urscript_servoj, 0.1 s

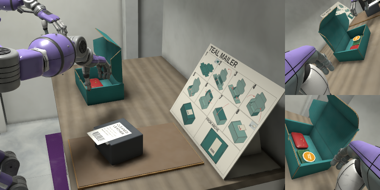R joints 99 92 -75 133 79 -38 11, 432 -247 138, 13 12 -98, 82 54 17, 70, tips 15 4 124, 22 89 125, 4 89 125, -13 90 122. L joints 62 94 -35 115 128 -46 -50, 437 287 167, 13 -21 -97, -53 81 -24, 69, tips 15 -5 125, 21 -89 126, 4 -89 125, -12 -90 121. Torso joints 376. Base. Camera 30 -1315 633, 44 78 -44, 87 -49 0
servoj([1.7232, 1.6037, -1.3052, 2.3152, 1.3831, -0.6683, 0.2001]) # right
rq_move(70) # right
set_thumb([0.015, 0.004, 0.124]) # right
set_index([0.022, 0.089, 0.125]) # right
set_middle([0.004, 0.089, 0.125]) # right
set_ring([-0.013, 0.090, 0.122]) # right
servoj([1.0782, 1.6352, -0.6172, 2.0067, 2.2425, -0.8056, -0.8805]) # left
rq_move(73) # left
set_thumb([0.015, -0.005, 0.125]) # left
set_index([0.021, -0.089, 0.126]) # left
set_middle([0.004, -0.089, 0.125]) # left
set_ring([-0.012, -0.090, 0.121]) # left
set_torso([0.376])
set_base([0.000, 0.000, 0.0000])

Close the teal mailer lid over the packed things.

servoj([1.7135, 1.6577, -1.3141, 2.1992, 1.7991, -0.5894, -0.3401]) # right
set_ring([-0.012, 0.090, 0.122]) # right
servoj([1.1452, 1.3943, -0.5467, 1.9150, 2.1331, -0.9416, -0.8156]) # left
rq_move(72) # left
set_middle([0.004, -0.088, 0.125]) # left
set_base([0.000, 0.000, -0.0001])
